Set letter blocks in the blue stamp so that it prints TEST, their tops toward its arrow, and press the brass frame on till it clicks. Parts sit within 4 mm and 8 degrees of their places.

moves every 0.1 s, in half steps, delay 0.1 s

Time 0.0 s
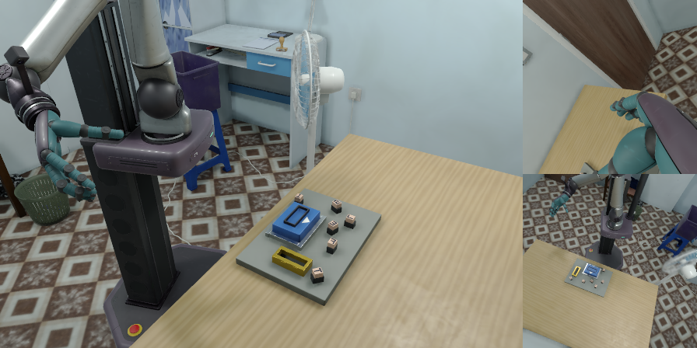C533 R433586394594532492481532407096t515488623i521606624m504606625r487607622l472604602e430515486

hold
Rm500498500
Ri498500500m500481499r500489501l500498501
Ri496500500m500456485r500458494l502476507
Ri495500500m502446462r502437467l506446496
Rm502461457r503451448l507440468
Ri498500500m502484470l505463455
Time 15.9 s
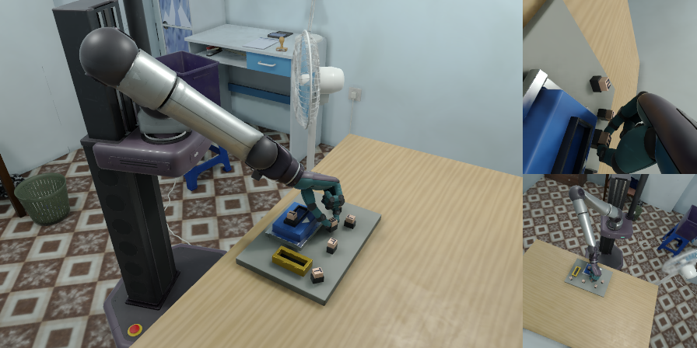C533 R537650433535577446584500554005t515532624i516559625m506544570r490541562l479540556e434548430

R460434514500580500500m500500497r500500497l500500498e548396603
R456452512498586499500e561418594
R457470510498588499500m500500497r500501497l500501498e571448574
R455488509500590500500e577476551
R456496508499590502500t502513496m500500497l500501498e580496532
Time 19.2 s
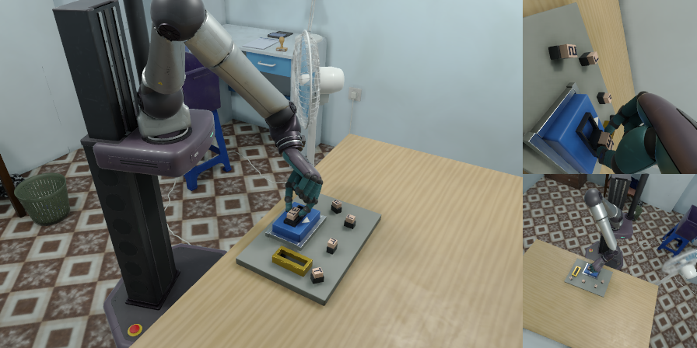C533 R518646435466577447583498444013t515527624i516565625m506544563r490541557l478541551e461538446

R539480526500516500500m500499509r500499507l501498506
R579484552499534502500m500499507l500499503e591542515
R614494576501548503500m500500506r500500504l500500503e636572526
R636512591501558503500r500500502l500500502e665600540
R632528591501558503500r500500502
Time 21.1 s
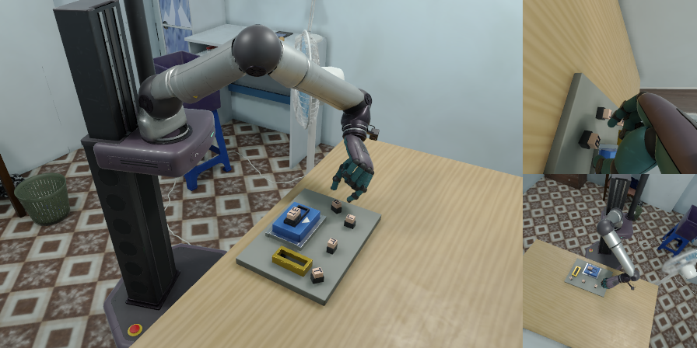C533 R548649455445577467550499414028t515517624i515576625m506543574r490540566l478539560e497560457

hold
R498498499
hold
R492508494t500512500i500489500
R485528486502502501500
R479538483t500511500i500489500
R483534485t500509500i501490500
R489520490t501501500i501497500
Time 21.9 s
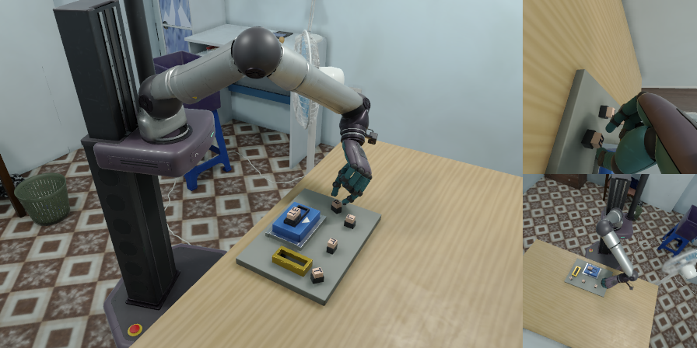C533 R547652454444576468550500413011t515528624i515566625m506543574r490540566l478539560e497561455

Rt500501500i500497500
R496504498t501503499i501496499
Rt501509497i501491497m500500497r500500497l501501498
Rt501513496i502487496
R497496501m500500497r500500497l501501497
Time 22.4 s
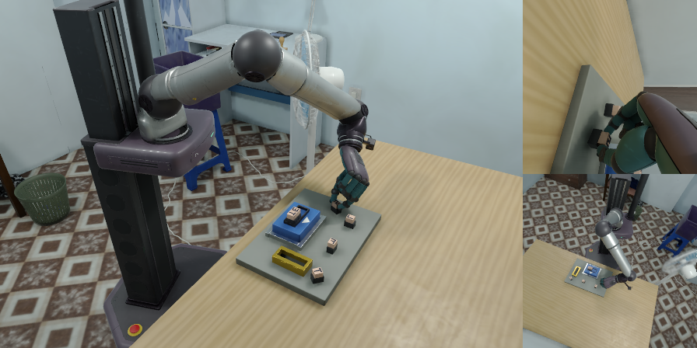C533 R546655452444577468549500413005t515532624i516560625m506544572r490540564l479539558e497562454

R492486498500498500500t501512496i502488496m500500497r500500497
R484470492500494500500m500500497r500500497l500500498
R460446481500480500500m500500497r500500497l500500498
R427420462501462498500e395402469
R397418447501448498500m500500497r500501497l500501498e356382463
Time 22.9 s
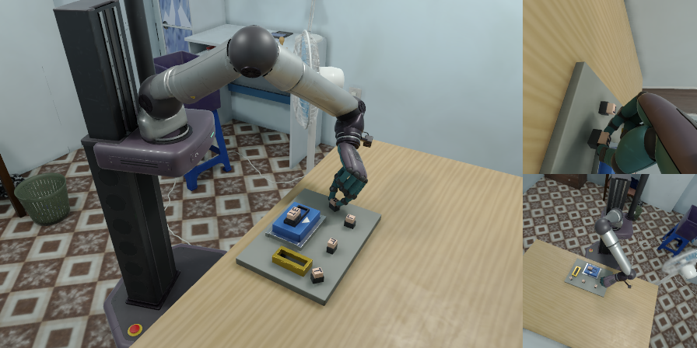C533 R542650451446577465555500416005t515532623i516560625m506544568r490540560l479540555e489554452

R376442440500438500500e336388467
R388478448500444500500m500500497r500501498l500501498
R416508463499458502500
R451518481m500501498r500501498l500501498
R477514493500490500500
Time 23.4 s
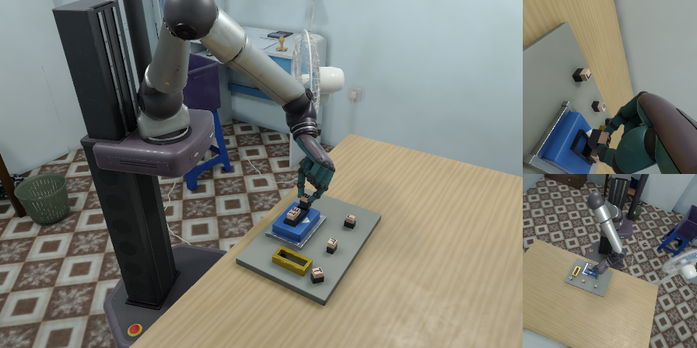C533 R522642440463577448581500442005t515532623i516560625m507544564r490541557l478541552e464538448

R490506497
hold
hold
hold
R498500499
R499502497499496497500
